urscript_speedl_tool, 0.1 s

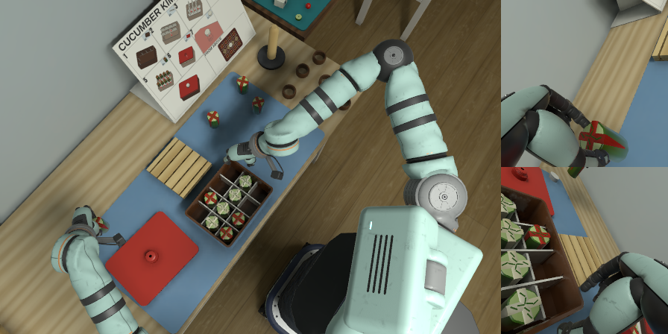R -21 996 340, -2 100 1, -100 -2 8, 29, tips 12 11 104, 12 68 105, 6 37 62. L -376 962 169, -2 100 0, 46 1 -89, 19, tips 13 -17 104, 13 -60 105, 5 -37 57. Base. Camera 1105, 1 95 31, 100 -1 0

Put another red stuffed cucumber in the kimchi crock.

speedl(in_tool([-0.218, -0.151, 0.007, 0.02, -0.03, 0.55]), a=5) # right
rq_move(165) # right
set_thumb([0.000, 0.000, 0.000]) # right
set_index([0.000, 0.000, 0.000]) # right
set_middle([0.000, 0.000, 0.000]) # right
speedl(in_tool([0.220, 0.117, -0.009, 0.05, -0.07, -1.32]), a=5) # left
rq_move(243) # left
set_thumb([0.000, 0.000, 0.000]) # left
set_index([0.000, 0.000, 0.000]) # left
set_middle([0.000, 0.000, 0.000]) # left
set_base([0.000, 0.000, 0.00])
